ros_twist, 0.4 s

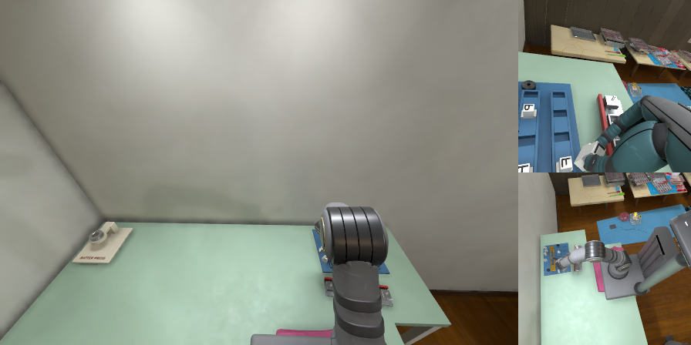R 421 -162 903, 34 -15 -93, -64 -76 -11, 4, tips 13 28 104, 13 51 105, 6 38 52. Base. Camera 27 162 1576, 81 3 -58, 3 -100 0

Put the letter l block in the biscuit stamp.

twist: {linear: {x: -0.068, y: -0.065, z: -0.009}, angular: {x: 0.21, y: 0.02, z: -0.69}}
gripper: {position: 0.000}
thumb: {thumb_x: 0.000, thumb_y: 0.000, thumb_z: 0.000}
index: {index_x: 0.000, index_y: 0.000, index_z: 0.000}
middle: {middle_x: 0.000, middle_y: 0.000, middle_z: 0.000}
cmd_vel: {linear: {x: 0.000, y: 0.000}, angular: {z: 0.000}}
